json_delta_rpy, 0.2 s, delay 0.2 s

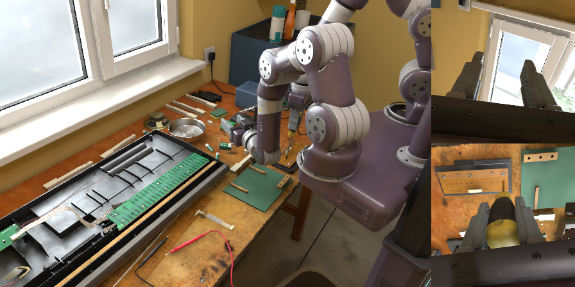R 336 -47 953, 1 0 -100, -38 93 0, 32. L 491 96 933, 98 -21 -6, 21 98 0, 50. Base. Camera -272 793 1553, 63 -52 -57, -62 -79 4

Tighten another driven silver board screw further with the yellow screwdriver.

{"right": {"position": {"x": 0.5, "y": 0.0, "z": -7.5}, "grip": 0.00}}
